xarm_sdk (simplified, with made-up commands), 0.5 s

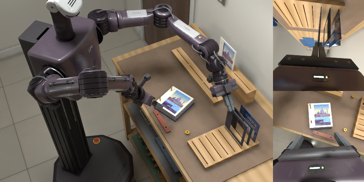R 384 102 153, 25 51 -83, 94 -31 9, 110. L 743 166 192, 54 -46 -70, 64 77 0, 2. Base. Camera 874 -925 1498, -32 59 -74, 90 42 -6
right.set_servo_cartesian([383.8, 102.1, 153.2, 173.6, -33.8, 75.2])
right.set_gripper_position(850)
left.set_servo_cartesian([742.8, 165.7, 192.4, -179.8, 45.3, 140.1])
left.set_gripper_position(18)
base.move(0.0, 0.0, 0.0)

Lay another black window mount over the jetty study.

right.set_servo_cartesian([383.7, 102.5, 153.2, 173.5, -33.8, 75.2])
left.set_servo_cartesian([682.7, 190.4, 208.2, -154.0, 45.1, 162.3])
left.set_gripper_position(2)
base.move(0.1, 0.0, 0.0)
